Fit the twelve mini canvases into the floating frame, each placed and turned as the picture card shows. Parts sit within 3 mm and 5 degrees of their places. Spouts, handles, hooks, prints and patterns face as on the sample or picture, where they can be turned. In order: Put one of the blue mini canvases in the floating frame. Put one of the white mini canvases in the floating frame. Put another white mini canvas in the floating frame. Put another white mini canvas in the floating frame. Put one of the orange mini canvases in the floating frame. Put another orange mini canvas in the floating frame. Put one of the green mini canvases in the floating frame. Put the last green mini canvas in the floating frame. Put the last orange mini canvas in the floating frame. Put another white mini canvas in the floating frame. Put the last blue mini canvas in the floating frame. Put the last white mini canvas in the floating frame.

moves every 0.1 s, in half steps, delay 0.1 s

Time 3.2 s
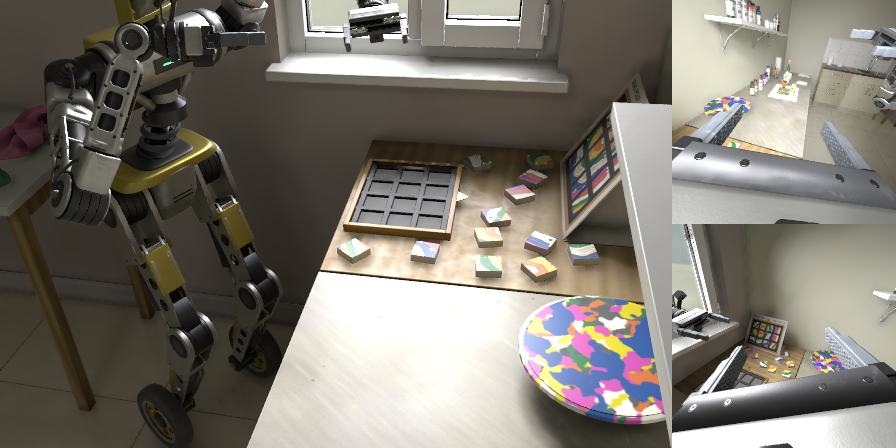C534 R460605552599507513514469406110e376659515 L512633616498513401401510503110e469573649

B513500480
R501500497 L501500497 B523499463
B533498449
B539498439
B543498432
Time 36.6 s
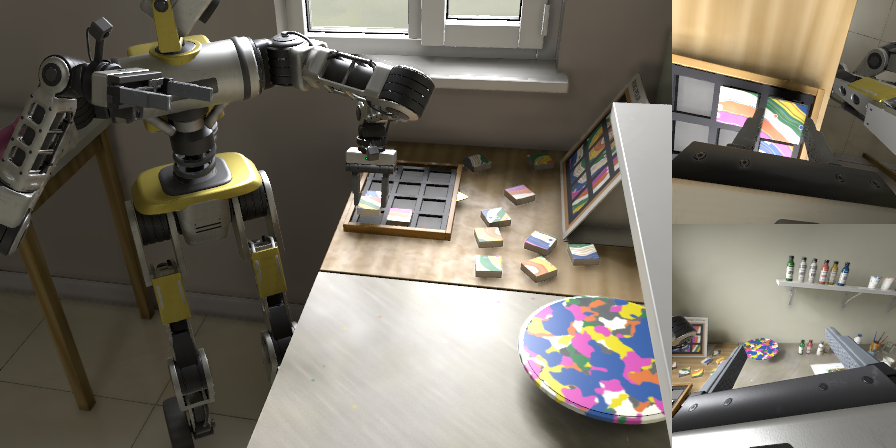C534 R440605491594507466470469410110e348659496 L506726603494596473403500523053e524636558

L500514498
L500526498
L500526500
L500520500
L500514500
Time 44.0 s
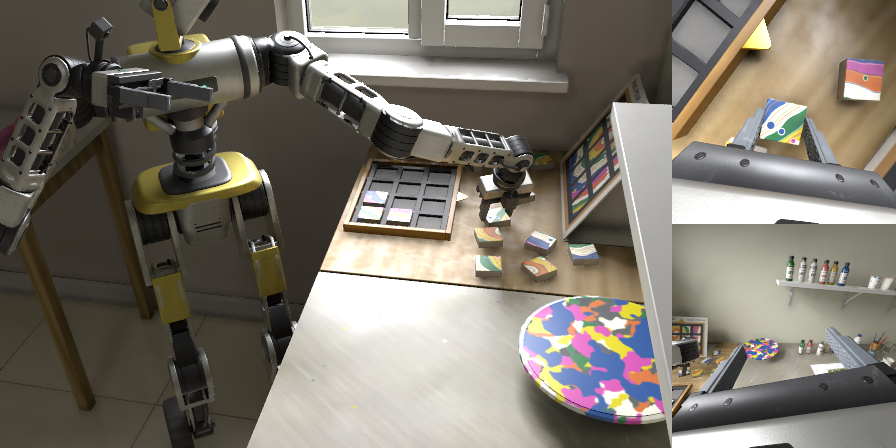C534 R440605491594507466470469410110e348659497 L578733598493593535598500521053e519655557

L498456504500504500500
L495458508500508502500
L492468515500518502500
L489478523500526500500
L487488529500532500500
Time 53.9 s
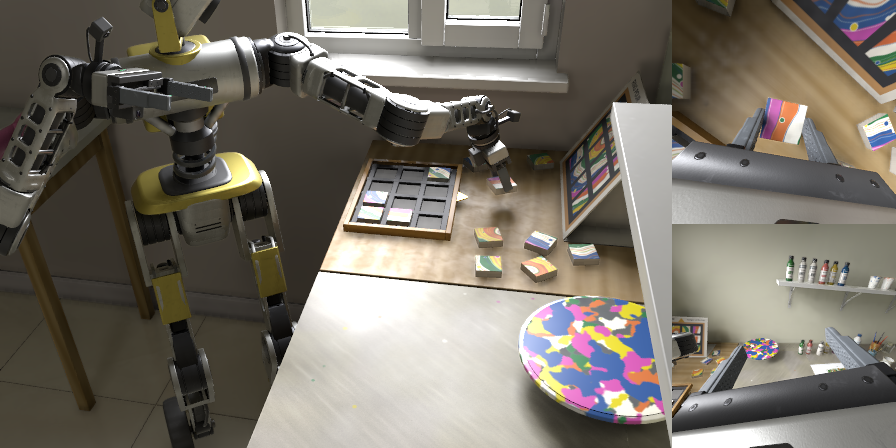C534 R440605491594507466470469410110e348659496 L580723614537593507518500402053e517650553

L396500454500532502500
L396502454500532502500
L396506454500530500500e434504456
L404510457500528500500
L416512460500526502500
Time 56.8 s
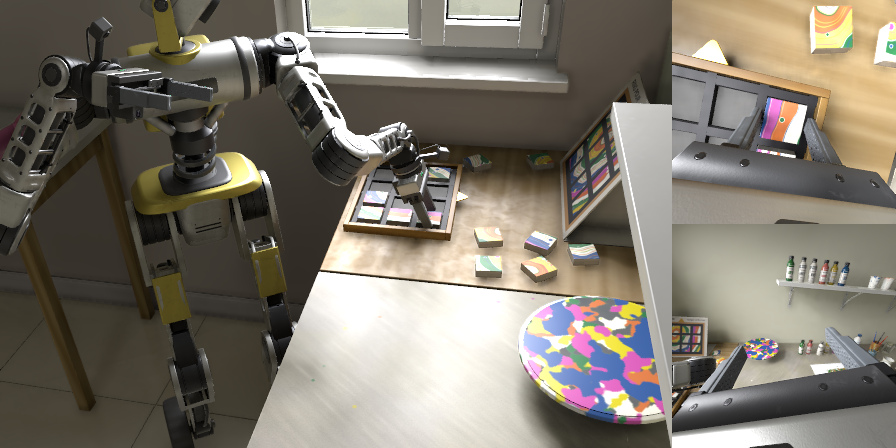C534 R440605491594507466470469410110e348659497 L541730596537593492477500403060e492656538

L524464487500494500516
L545474475500486502500
L566482463500480502500
L582492455500476502500e518450498
L590500450500474502500e528454505
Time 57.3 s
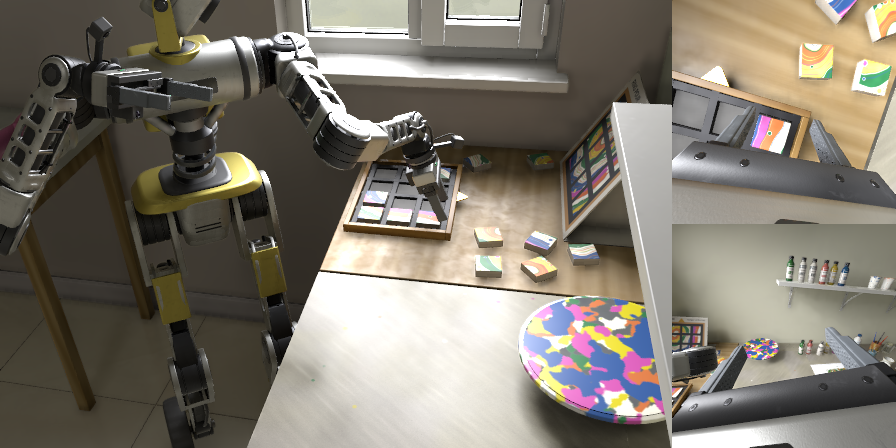C534 R440605491594507466470469410110e348659497 L552723589536593496489500401076e494644537

L586510451500476500500
L575518458500478500500
L554524470500484500500
L534524480500490500500
L515516490500494500500
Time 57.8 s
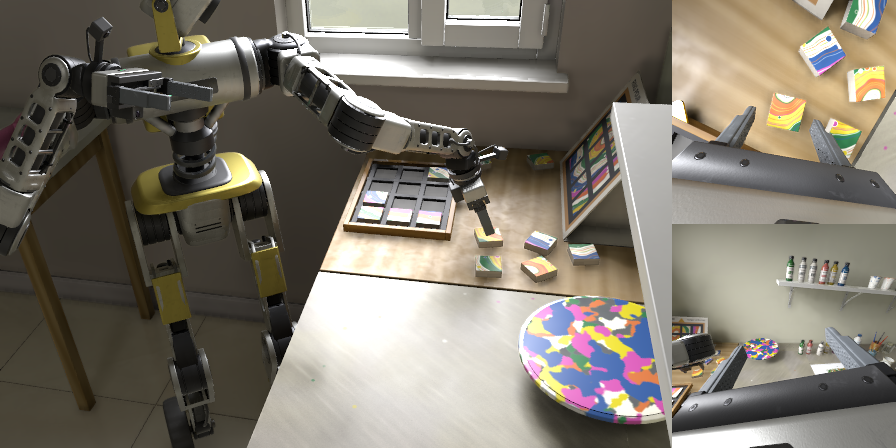C534 R440605491594507466470469410110e348659496 L571727579535594503508500400076e501642539

L504506496
hold
L500500500
L500502500500502500500
L498512504500506500500
L495524508500510500500
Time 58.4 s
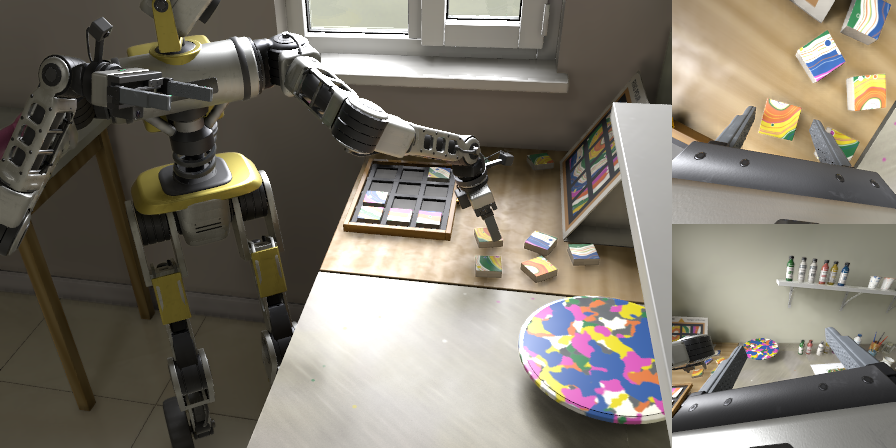C534 R440605491594507466470469410110e348659496 L573729578535593503509500400076e501644540

L495526506500508500500
L498518500500504500500
L500510500
L500506500
hold
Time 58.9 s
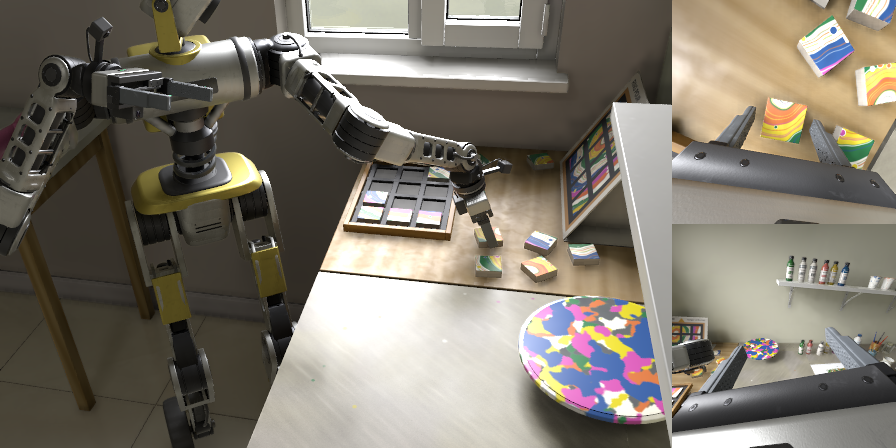C534 R440605491594507466470469410110e348659496 L572734579535594501504500400076e502647541

hold
L500500500500500500474
hold
hold
hold
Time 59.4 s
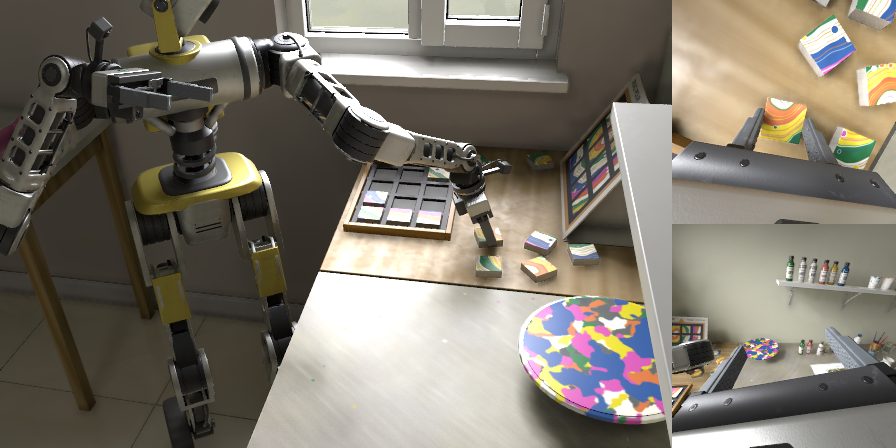C534 R440605491594507466470469410110e348659496 L572734579535594501504500400053e502647541

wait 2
L500482500
L500464500
L495448506e499460494
L488440515500502500500
L479432530500504500500
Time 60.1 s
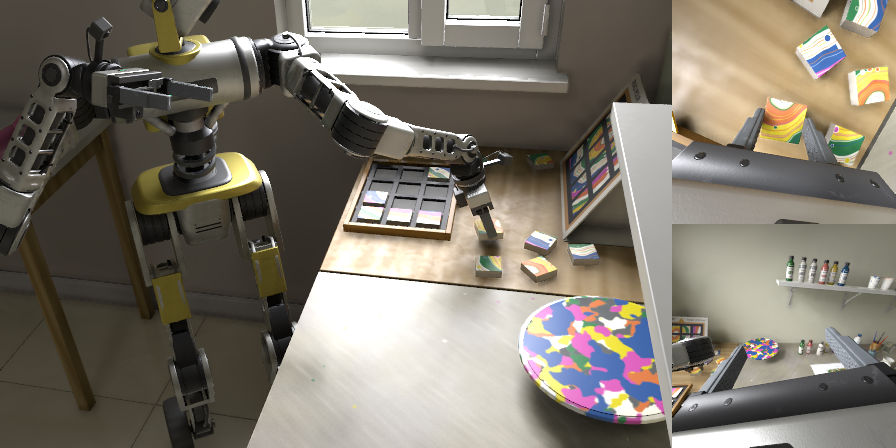C534 R440604491594507466470469410110e348659497 L571726580535593501504500400053e501640539

L469426543500506500500
L462420552500508500500
L457420558500510500500e506454505
L457422562500508502500e513452510
L457426562500508502500e517456512
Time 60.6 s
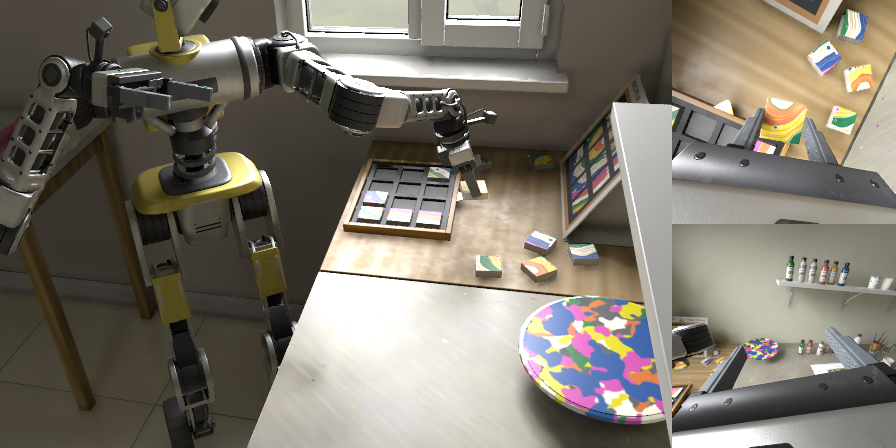C534 R440605491594507466470469410110e348659497 L561705592536593498497500400053e501628540

L460432556502508500500e515464514
L464440548500506500500
L474456535500504500500
L483472524500504500500
L493486511
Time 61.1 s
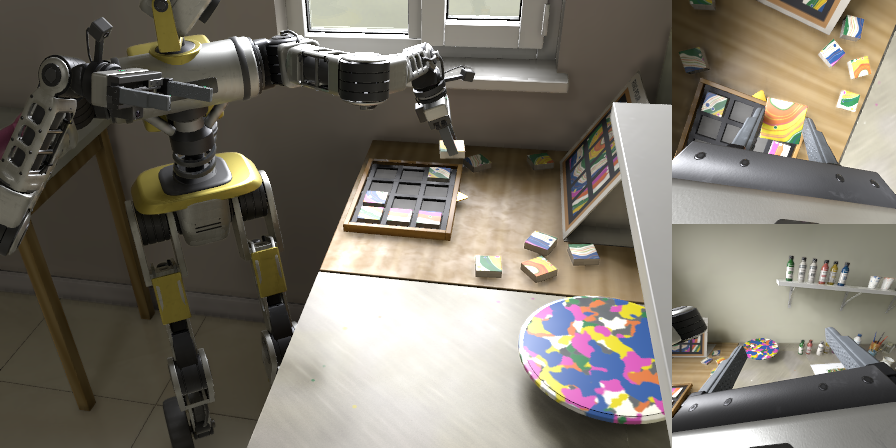C534 R440605491594507466470469410110e348659497 L552689605536593496491500400053e505621543

hold
hold
hold
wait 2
R500504500 L500504500
R500514500e500514500 L500514500e500512500
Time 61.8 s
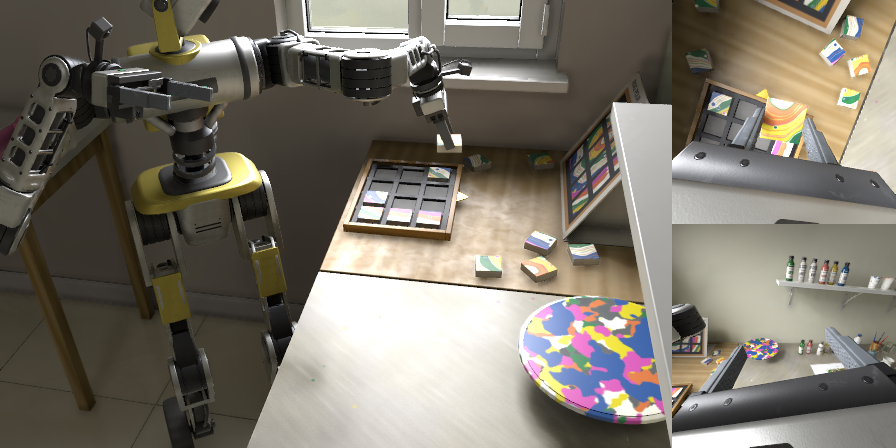C534 R440605491594507466470469410110e348659497 L552688606535593496490500400053e505620543

R500528500e500528498 L500528500e500526500
R500540498e500540498 L500540500e500540500
R500548498e500548502 L500548500e500548500
R500554500e496552504 L500554500e502550500
R500552502e498550504 L500552500e502548500
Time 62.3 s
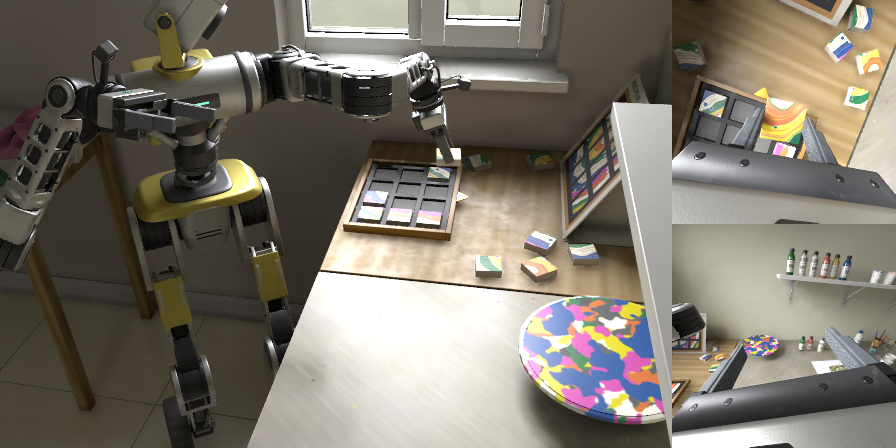C534 R440616491594507466470469410110e347671497 L552700606535593496490500400053e505631543

R500544500e500544502 L500544502e500544500
R500538500e500540500 L500538500e500540500
R500538500e500538500 L500538500e500538500
R500538500e500538500 L500538500e498538500
R500538500e500538498 L500538500e500538500
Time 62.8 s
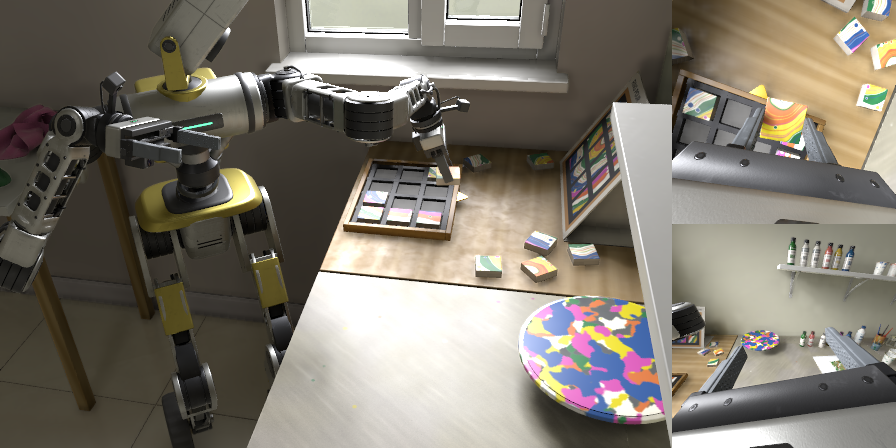C534 R440628491594507466470469410110e347682497 L552711606535593496490500400053e506643543

R500540500e500540498 L500538500e498540500
R500540500e502542498 L500540500e498542500
R500534500e504536496 L500534500e498540500
R500522500e504524496 L500522500e496528500
R500510500 L500510500
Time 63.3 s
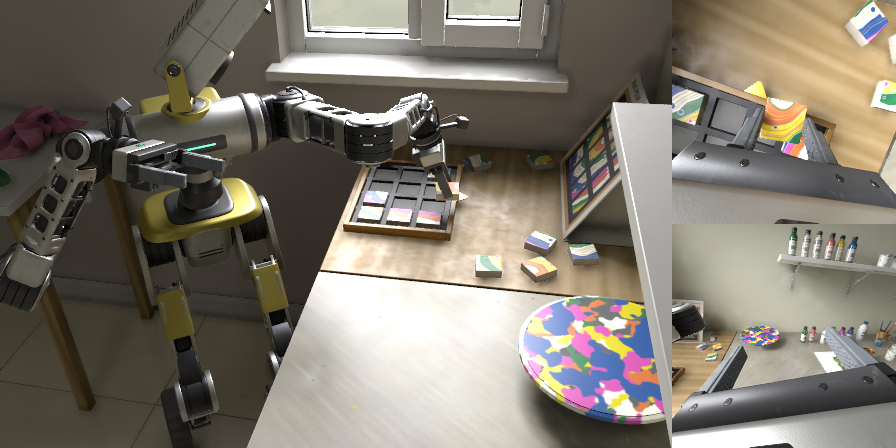C534 R440637491594507466470469410110e348692497 L552720606535593496490500400053e505653543

hold
hold
hold
hold
L491500511
L481502526500504500500
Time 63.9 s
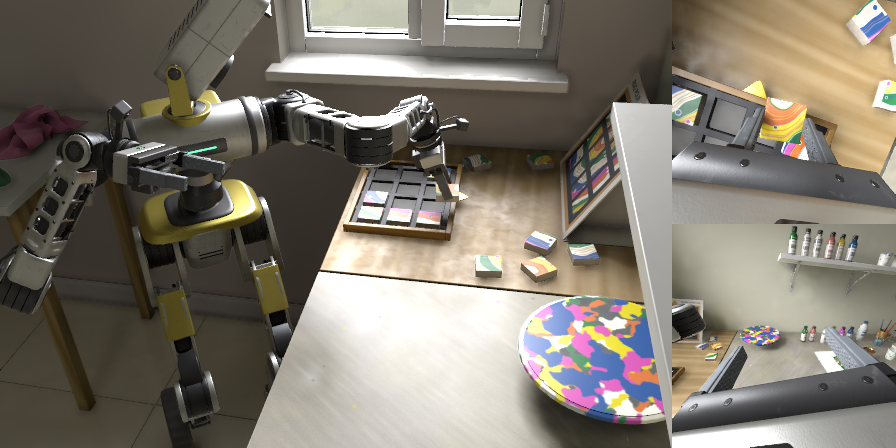C534 R440637491594507466470469410110e348692496 L552721606535593496490500400053e506653544

L469504545500506500500
L459504560500508500500
L458506574500510500500
L461510582500510502500
L457514578502510502500
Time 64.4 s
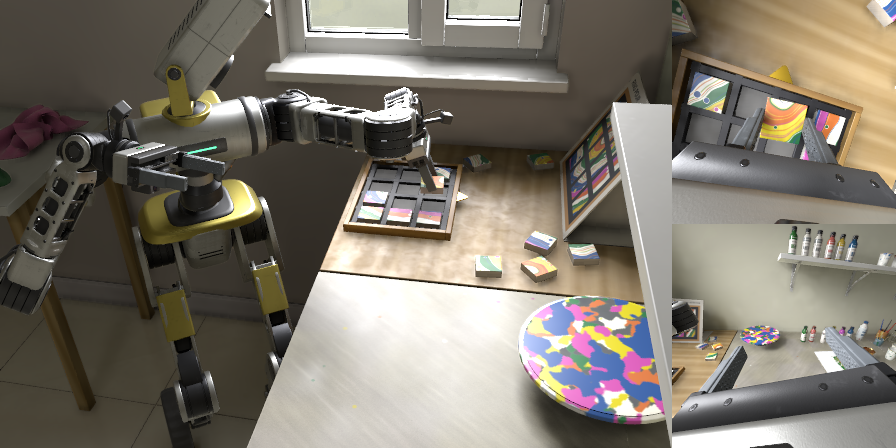C534 R440637491594507466470469410110e348692497 L542722621535593494483500401053e521654557

L451516563502508500500
L455518541500506500500
L465516522500504500500
L483510508
L494504501
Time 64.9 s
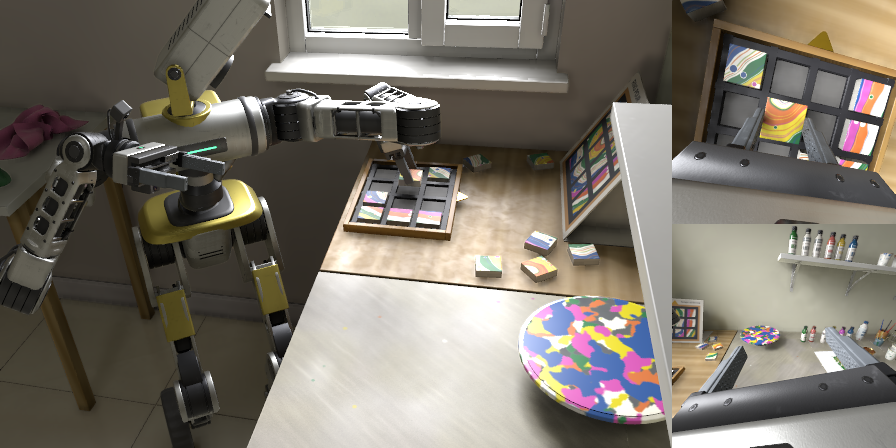C534 R440637491594507466470469410110e348692497 L531726634534594492478500403053e531657570

hold
hold
L500514500
L500526500
L500526500
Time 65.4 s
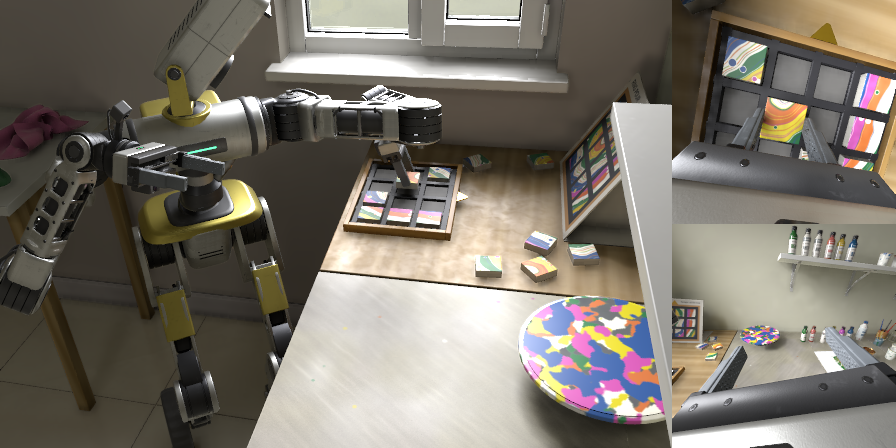C534 R440637491594507466470469410110e348692497 L531729634534594492478500403053e531658571

L500520500
L500514500
L500510500
hold
L500502500500500500507
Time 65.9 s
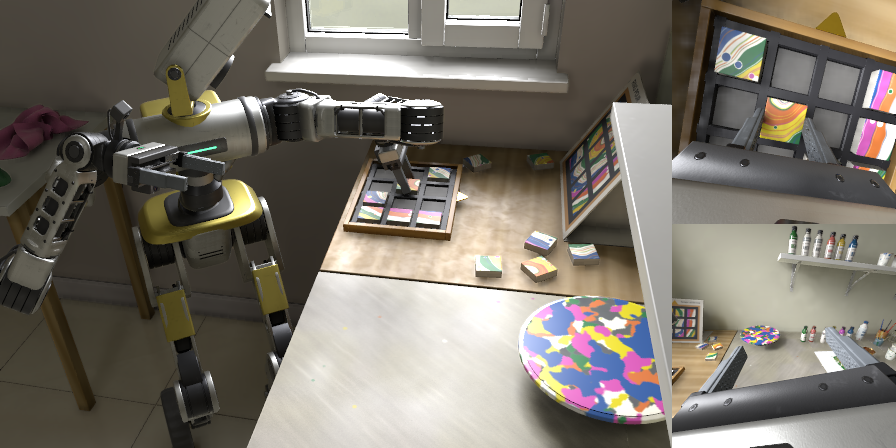C534 R440637491594507466470469410110e348692497 L531732634534594492478500403053e532659572

hold
hold
hold
L500484500
L502470500
L512464501
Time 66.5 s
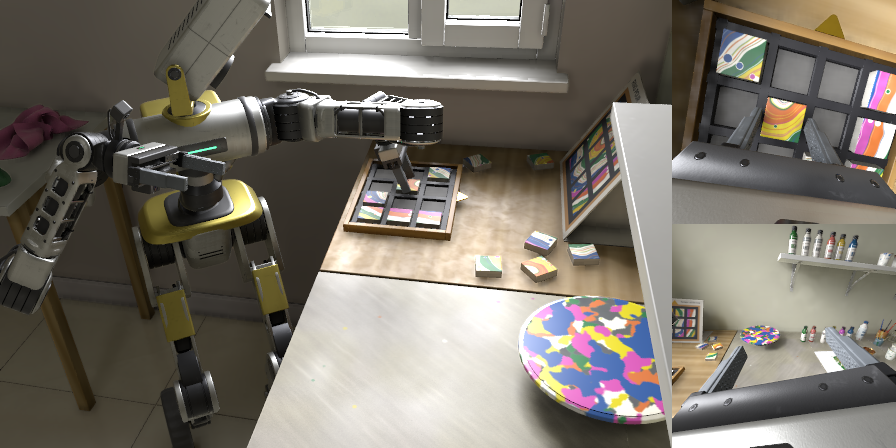C534 R440637491594507466470469410110e348692497 L531729634534594492478500403060e531658571

L528464505498498498540
L551472508499494494540
L575482512499490492529
L595490515499488490500
L603494516499486490500
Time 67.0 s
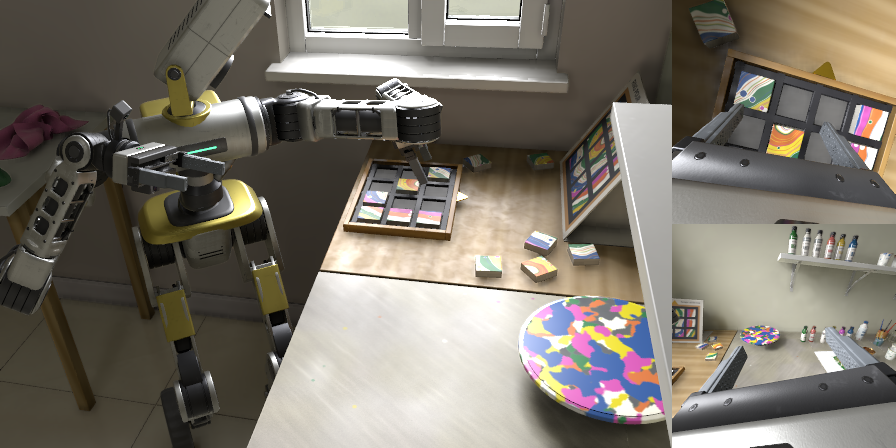C534 R440637491594507466470469410110e348692497 L547723636540592494484500401107e530656570

L607498516499486488500
L607500516499486488500
L609500518499486488500
L609498518499486488500
L609500518499486488500
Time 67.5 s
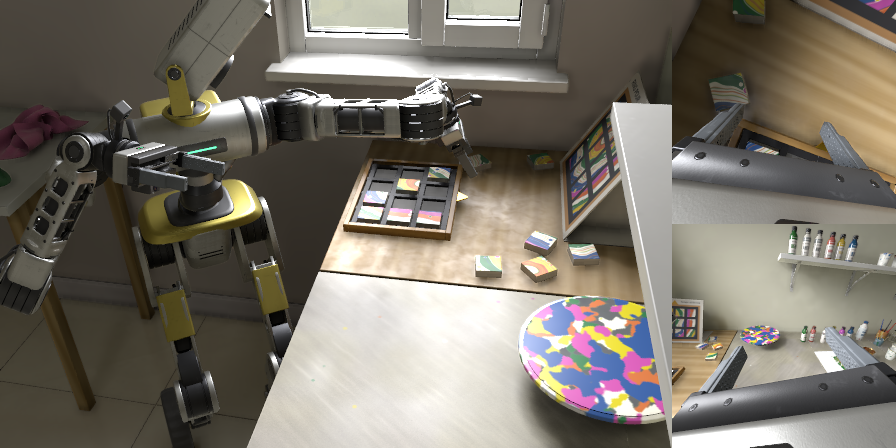C534 R440637491594507466470469410110e348692497 L577722641549587499497500400107e533657574

L607500518499486488500
L606500520501486488500
L606500520501486488500
L606502522501486488500
L602504527503488488500
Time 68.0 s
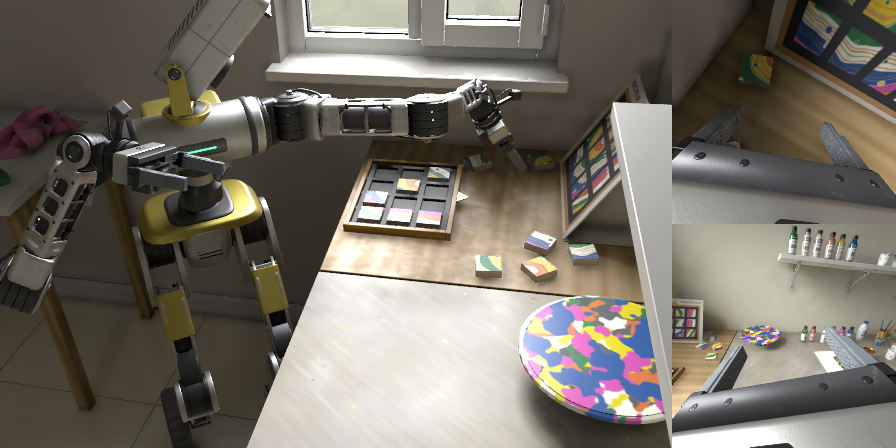C534 R440637491594507466470469410110e348692497 L606722646557582505510500400107e537661584

L584512540503492490500
L565520548501494494500
L541526545
L522524535
L510516519
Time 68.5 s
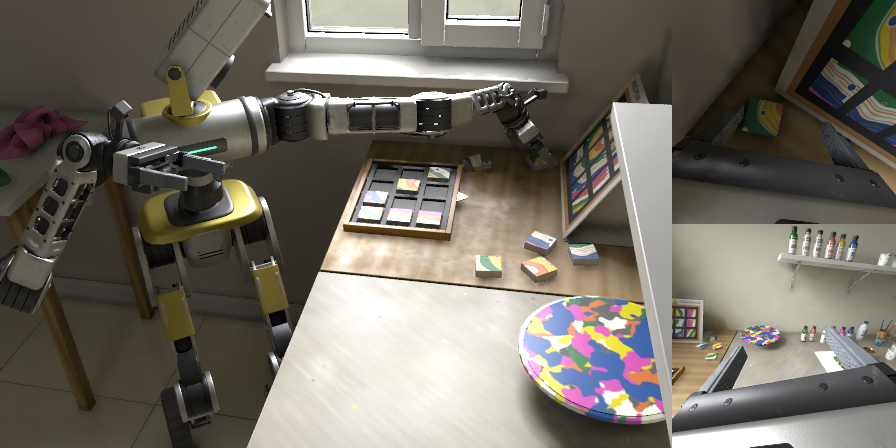C534 R440637491594507466470469410110e348692497 L621728656560579509514500401107e540667600

hold
hold
hold
L498512502
L498522502
L500524502
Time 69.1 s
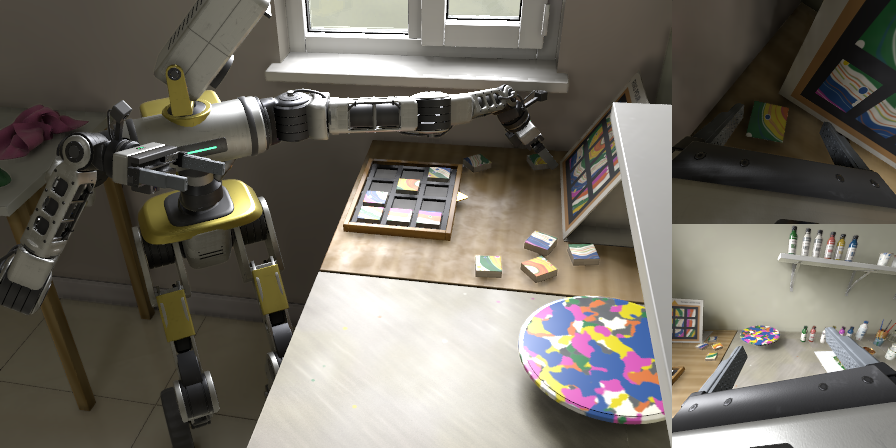C534 R440637491594507466470469410110e348692497 L621730657561579509514500401107e540668602

L500518500
L500512500
L500506500
hold
hold
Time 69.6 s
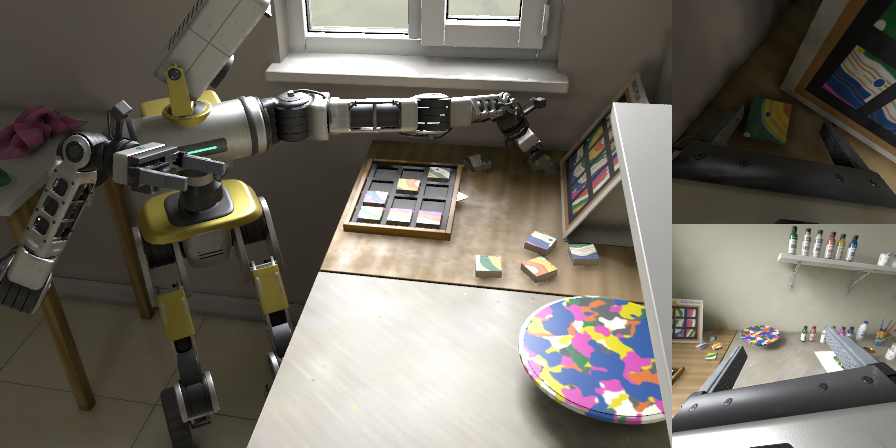C534 R440637491594507466470469410110e348692497 L621734657561579509514500401107e540669603

L500500500500500500460
L500500500500500500460
L500500500500500500460
L500500500500500500484
hold
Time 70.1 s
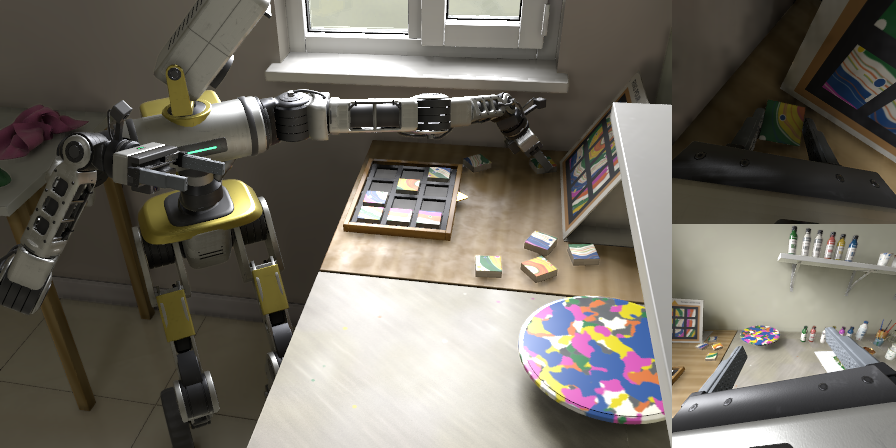C534 R440637491594507466470469410110e348692497 L621734657561579509514500401053e540669603

hold
L500482500500500500497
L498464500
L493458489
L486460480
L472468465
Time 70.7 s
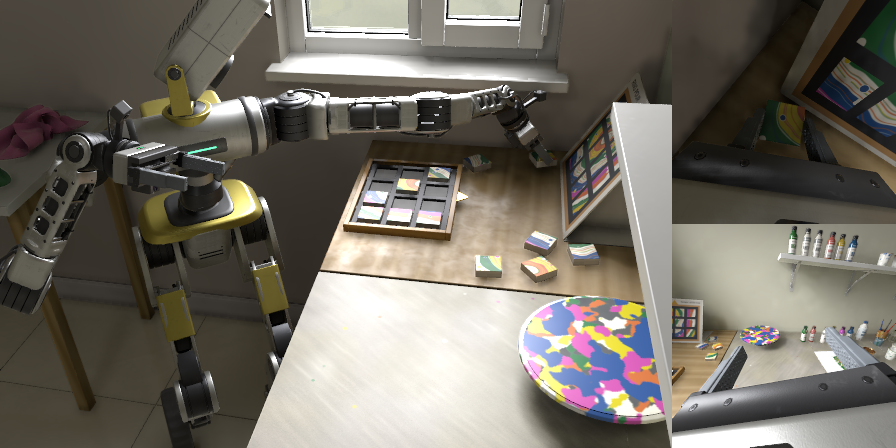C534 R440637491594507466470469410110e348692497 L620727655561579509514500401053e540666597

L452478458500502500500
L431488466500506500500
L413494484500510500500
L402498497500514500500
L397502503500514500500
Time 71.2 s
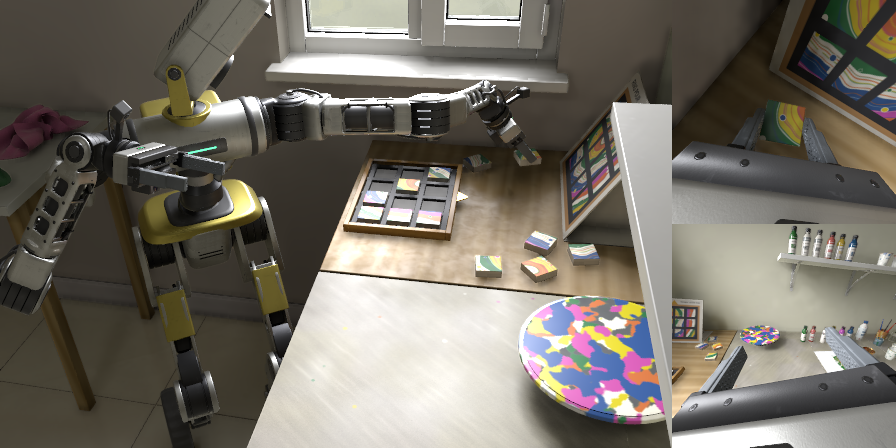C534 R440637491594507466470469410110e348692497 L603722648562579506509500400053e536660583

L397504503500514502500
L397502505500514502500
L397502507500514502500e501490508
L397502507500514500500
L395502504500516502500
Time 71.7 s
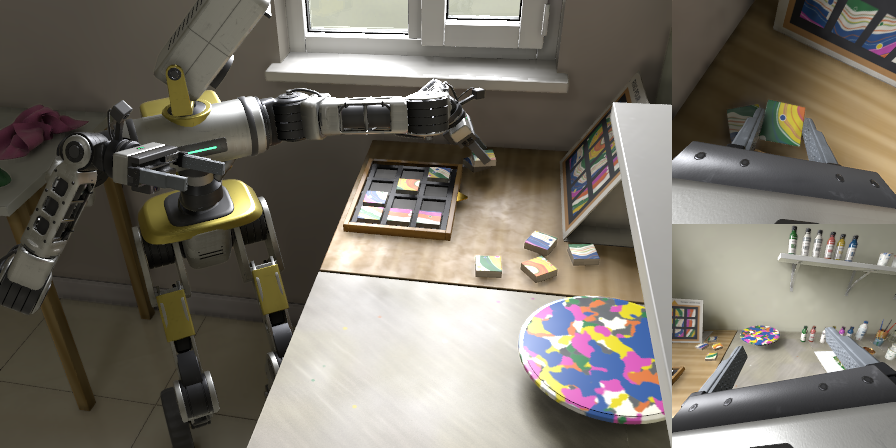C534 R440637491594507466470469410110e348692497 L575722649562579498496500400053e536657582

L395502504500516502500
L397504507500514502500
L397506507498514500500
L405510505498514500500
L417512505500512502500
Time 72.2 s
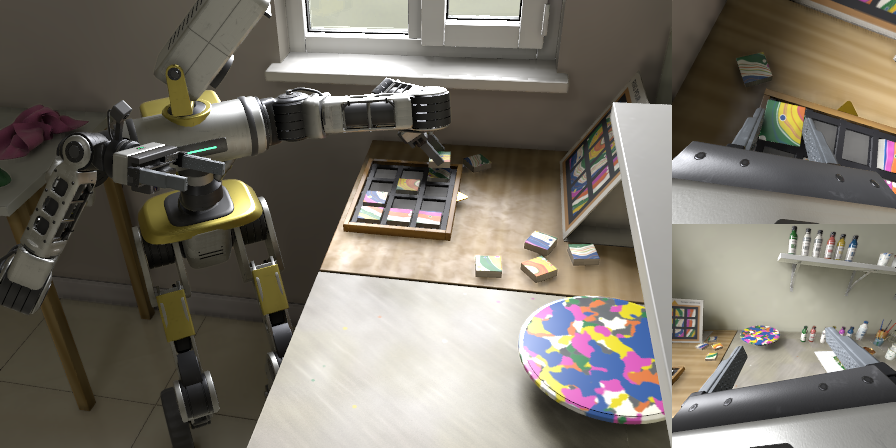C534 R440637491594507466470469410110e348692497 L548722650561578490483500401053e539660592

L437516503500508502500
L460516502
L482510502500502500500
L494504501
L498500500500502502500
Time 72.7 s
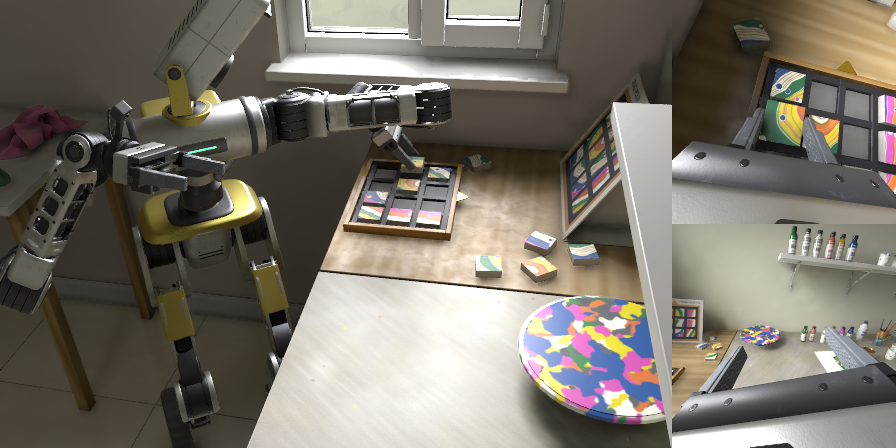C534 R440637491594507466470469410110e348692497 L536725651560579487478501402053e540662600

L500500500
L502500500500500500500
hold
L500502500
L500514500
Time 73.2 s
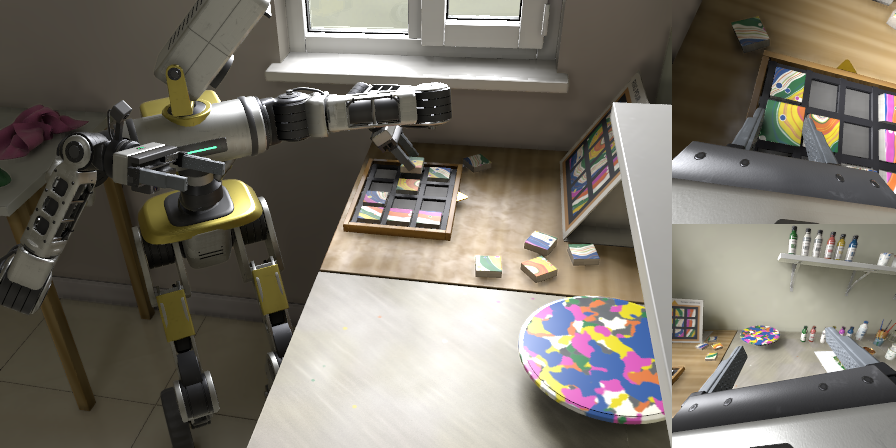C534 R440637491594507466470469410110e348692497 L536726651560579486477500403053e540662600

L500526500
L500526500
L500520500
L500514500
L500510500
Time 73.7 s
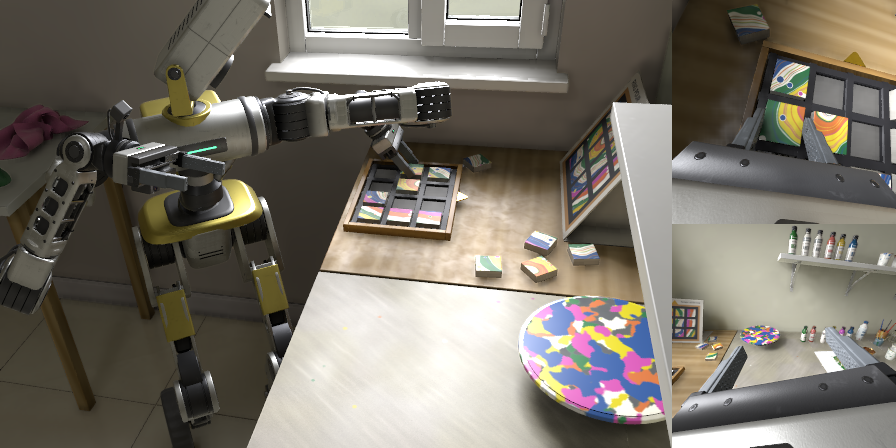C534 R440637491594507466470469410110e348692497 L536731651560579486477500403053e540662602

hold
L500502500500500500507
hold
hold
hold
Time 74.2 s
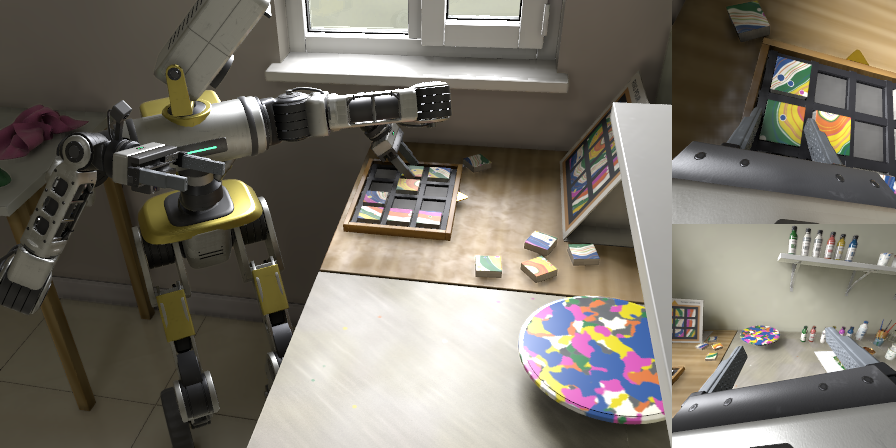C534 R440637491594507466470469410110e348692497 L536732651560579486477500403060e540662602

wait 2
L500484500
L500468498
L503462490
L506466479500500502516
L515474457500498504500
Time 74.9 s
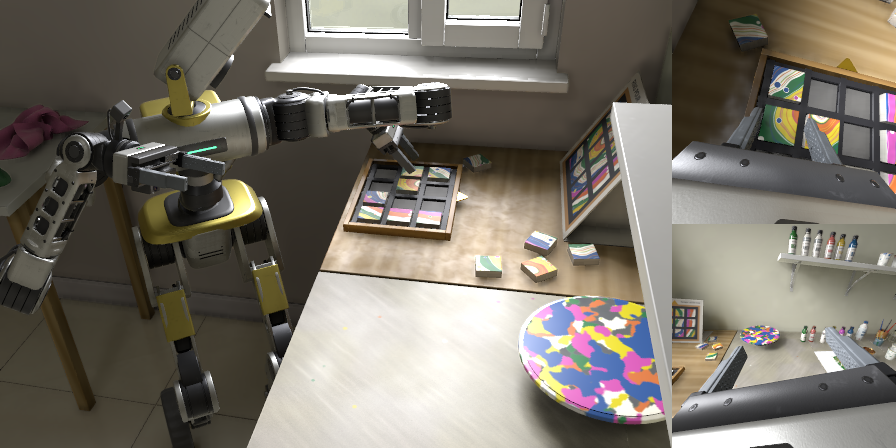C534 R440637491594507466470469410110e348692497 L536725649559579486478500403075e539661597

L525482440502498504500
L538490430501498506500
L548494427501498508500
L551498421501498508500
L546500413501498508500
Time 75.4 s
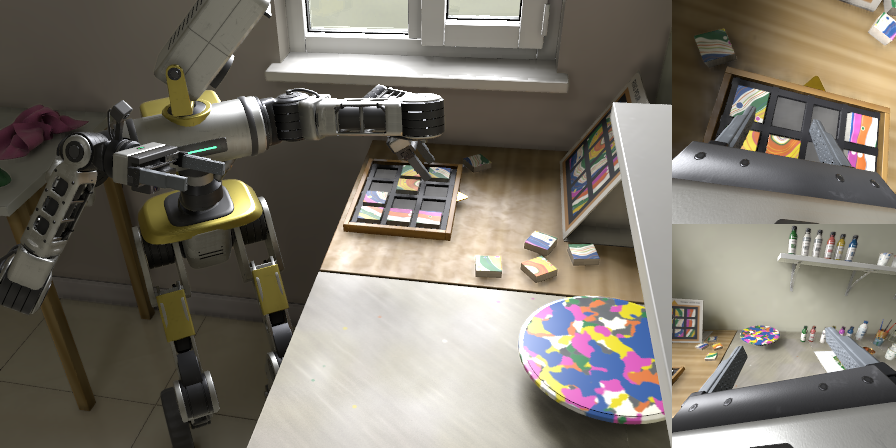C534 R440637491594507466470469410110e348692497 L547722630554583489480500402076e529655568

L535502405501498506500
L525500402501498506500
L513500401501496508500
L507500400501498508500
L507500404501498508500e404482443
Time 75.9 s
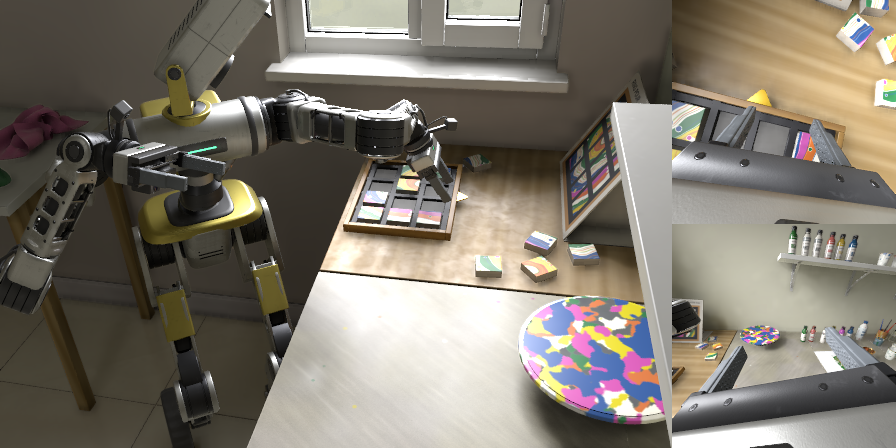C534 R440637491594507466470469410110e348692497 L553722604549587491482500402076e505651544

L514500409501498508500e414484456
L522500410501498506500e427486470
L526502410501498506500e440488479
L528500411501498508500
L528500411501496508500
